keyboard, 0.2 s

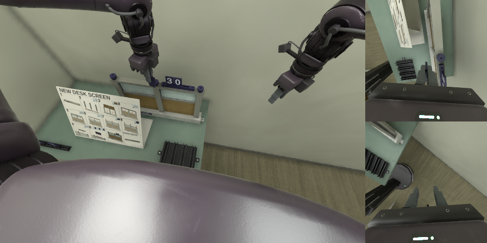R 351 413 326, 1 100 0, 87 0 50, 38. L -135 411 422, -4 100 1, 42 1 91, 5. Base. Camera 770, 0 88 48, 100 0 0

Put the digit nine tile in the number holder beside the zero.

L> d18 r1 s1 k1 e16 j1 x5
